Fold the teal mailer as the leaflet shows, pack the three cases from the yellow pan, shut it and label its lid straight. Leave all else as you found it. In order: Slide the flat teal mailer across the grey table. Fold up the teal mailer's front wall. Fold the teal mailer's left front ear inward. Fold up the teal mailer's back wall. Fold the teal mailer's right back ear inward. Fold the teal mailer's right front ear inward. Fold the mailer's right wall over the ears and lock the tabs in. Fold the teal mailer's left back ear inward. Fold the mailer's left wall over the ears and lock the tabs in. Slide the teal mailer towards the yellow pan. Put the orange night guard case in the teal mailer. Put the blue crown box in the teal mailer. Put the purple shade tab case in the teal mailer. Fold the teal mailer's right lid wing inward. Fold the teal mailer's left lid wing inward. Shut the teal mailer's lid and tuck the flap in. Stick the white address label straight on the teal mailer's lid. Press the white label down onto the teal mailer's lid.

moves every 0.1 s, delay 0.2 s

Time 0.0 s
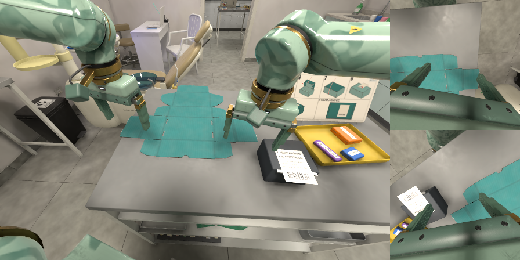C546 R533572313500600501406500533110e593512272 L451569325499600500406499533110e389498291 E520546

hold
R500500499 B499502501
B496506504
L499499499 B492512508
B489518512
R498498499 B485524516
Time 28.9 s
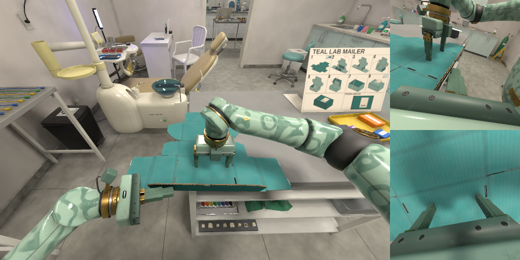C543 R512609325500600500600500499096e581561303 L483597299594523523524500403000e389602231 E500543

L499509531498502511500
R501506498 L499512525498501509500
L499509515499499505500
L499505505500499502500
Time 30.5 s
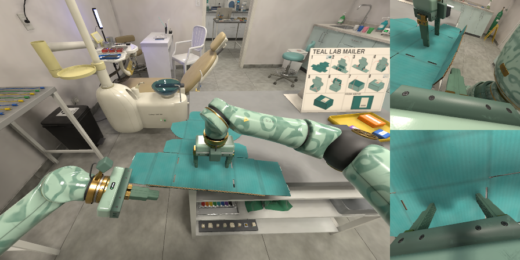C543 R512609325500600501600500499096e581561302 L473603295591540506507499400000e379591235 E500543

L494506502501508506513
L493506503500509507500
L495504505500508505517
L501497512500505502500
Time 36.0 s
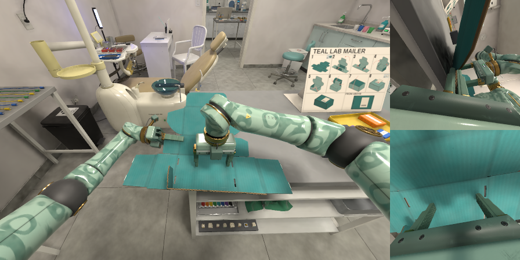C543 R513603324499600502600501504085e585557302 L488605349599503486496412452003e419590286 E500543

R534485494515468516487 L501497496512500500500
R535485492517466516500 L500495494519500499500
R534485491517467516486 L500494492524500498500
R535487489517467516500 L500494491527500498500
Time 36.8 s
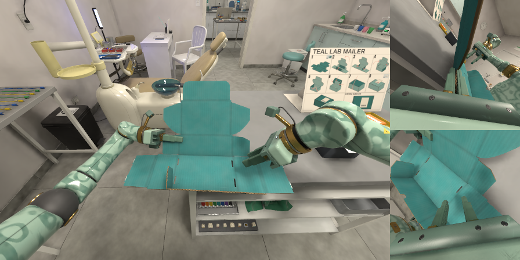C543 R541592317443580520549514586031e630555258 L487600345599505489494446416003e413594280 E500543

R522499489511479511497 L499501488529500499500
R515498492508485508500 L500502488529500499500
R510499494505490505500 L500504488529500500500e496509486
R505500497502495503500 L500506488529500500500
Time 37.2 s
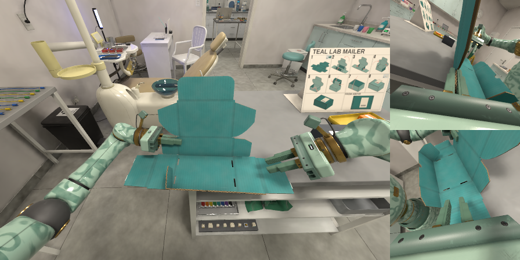C543 R553591312424565509515503599020e635550247 L487597340600505491492482402004e409597275 E500543

R501500499501498501500 L500508489528500500500
R500500501 L500509490528499500500
R500500501 L500510490528499500500
L500510491525499500500
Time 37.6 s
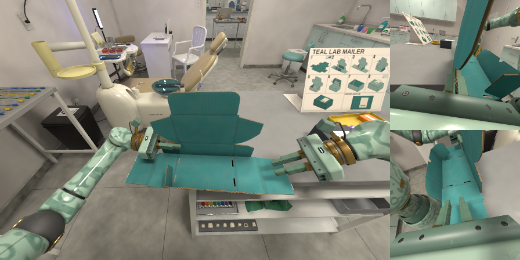C543 R554591311421562507508499600020e635550246 L486597335600504493492523403003e408600269 E500543

L500510493522499500500
L500508495516499501500
L500507497511500502500
L500506499506500502500
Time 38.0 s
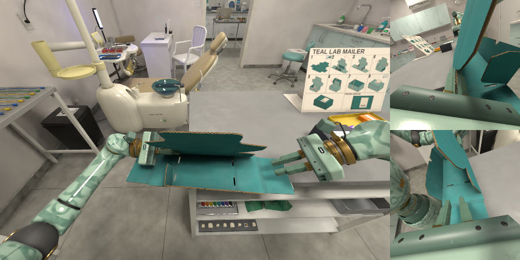C543 R554591311422562507508499600020e635550246 L486599331600503496495555417003e406603265 E500543

L500504500
L500503502496499502500
L500501505490499502500
L500500508483500503500
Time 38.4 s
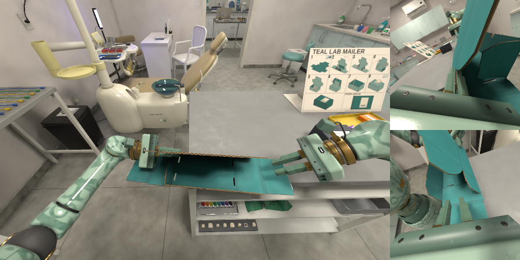C543 R554591311422562507508499600020e635550246 L486600330600504496494561421002e406603264 E500543

L501500510478500504500
L501500511475499504500
L501500511474499504500
L501501510476499504500
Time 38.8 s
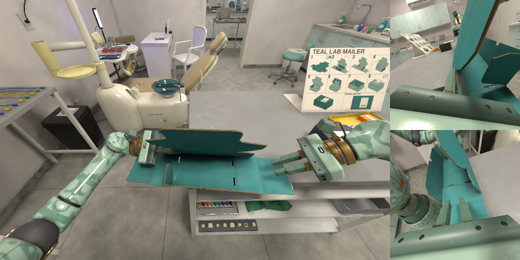C543 R554591311422562507508499600020e635550246 L486598332600504494493543410003e407601268 E500543

L501502508480500504500
L501502506484500503500
L500502504488500503500e504499504
hold
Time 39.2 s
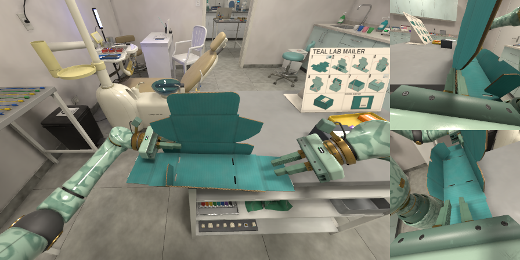C543 R554591311422562507508499600020e635550245 L487597337600505493492507401003e408598273 E500543

hold
hold
R499504512500499501495 L499501492499498503500
R498508526500498502489 L498500485499495505500
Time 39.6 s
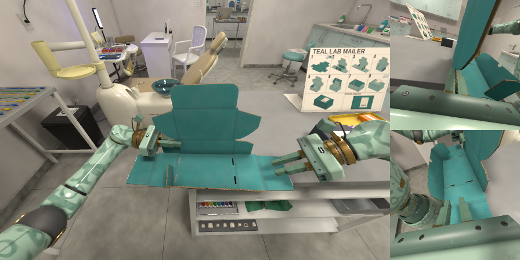C543 R554591311422562507508499600020e635550245 L487597338600506493493500400002e409598273 E500543

R496511538500497504500 L498499483500494505500
R496513544500496505500 L498498485500496503500
R496513545500496504500 L499498491500498501500
R496512541500496504491
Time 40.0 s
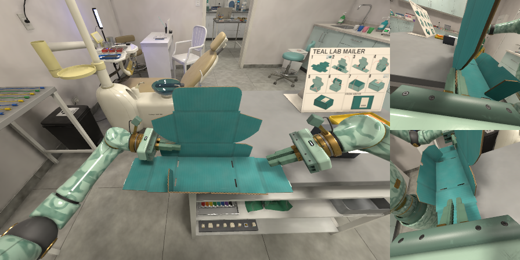C543 R553594323419558503504500600009e629560258 L486596333599511500500500400002e404601266 E500543

R494509530501498503500
R492507519501499502500
R485505506501500502500
R478505497500500503500
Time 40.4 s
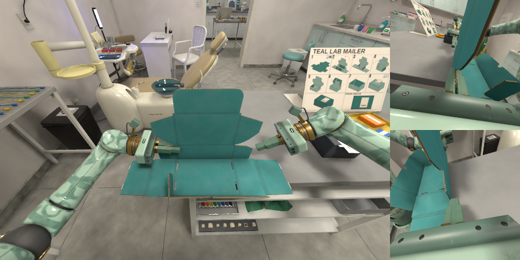C543 R551599338415553499499500600000e620567270 L486596331599512501501499400002e404601264 E500543

R480505487500500504500
R486505479500500504500
R488505472
R485505470500500502500
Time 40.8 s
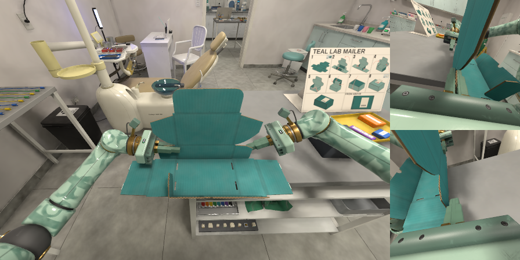C543 R543601336413549499498500600000e620570268 L486596331599512501501499400002e404601264 E500543

R479505473
R473505480
R470505490500503500500
R471504499500506500500
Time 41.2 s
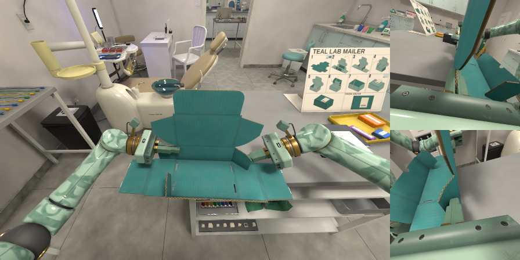C543 R536603325412547499499500600000e622572264 L486596331599513500500499400003e403601265 E500543

R476502507500508500500
R482501513500508500500
R487501516500508500500
R489502515500507499500
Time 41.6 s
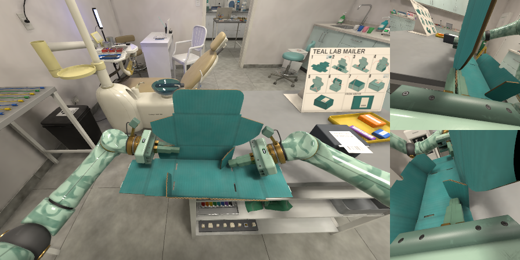C543 R525605325412547507508500600000e619575265 L485596331599512501501499400003e403601264 E500543

R493502509
R495502503
hold
R502500499500499498500
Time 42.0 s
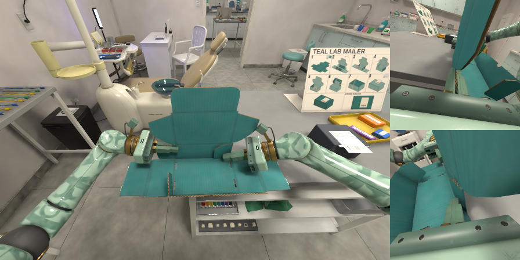C543 R522605330412546514516501599000e617577267 L485596332599512502502500400003e403601264 E500543

R510498488500495499500
R521496478500491499500
R535493476500489497500
R546489477500489495510
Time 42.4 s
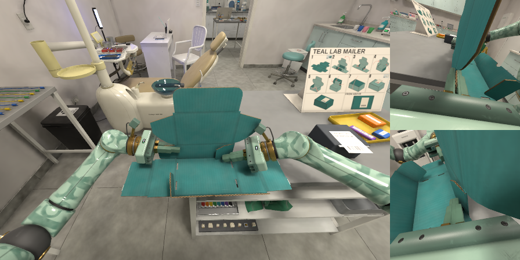C543 R524605327412547510511500599000e620575265 L486596331599512501501500400003e404601264 E500543

R549488475500493494509
R545490469500497493512
R540492463500498493500
R533495458500499495500
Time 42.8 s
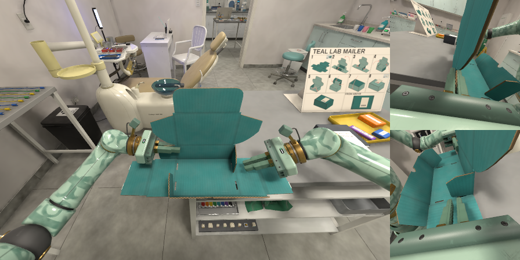C543 R543601317416554500500500600008e630563254 L486596331599512501501499400002e404601264 E500543

R519502454501499497500
R507507451501499499500
R500508458501500500500
R496506470501500501500
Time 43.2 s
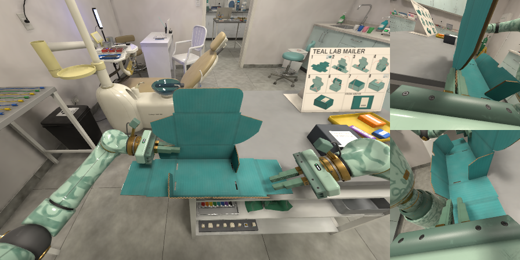C543 R554601298419559500499498600012e637545238 L486596331599512501501500400002e404601265 E500543

R486505485501499503500
R476505498500499506500
R472503505500500507500
R474500509500500506518
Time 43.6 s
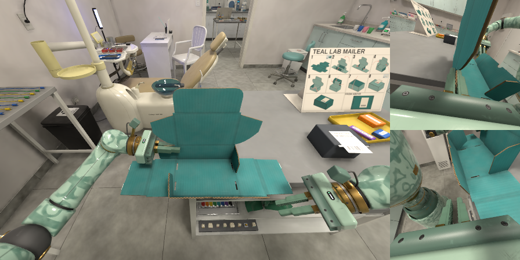C543 R550604288417556501499496600012e637544237 L486596331599512501501499400002e404601265 E500543

R480494515500500505500
R486489519500500504528
R482490518500500503500e494517518
R476493514500500501491
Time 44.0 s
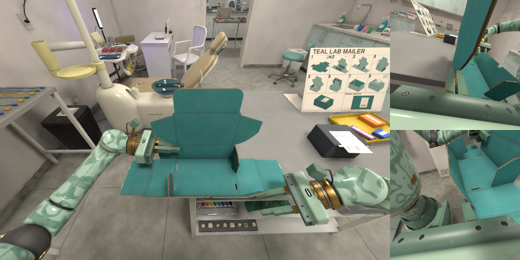C543 R540603293413549500499497600043e635555243 L485596331599512501501500400002e404601265 E500543

R472495508
R473498501501500501476
R477501496
R481502494
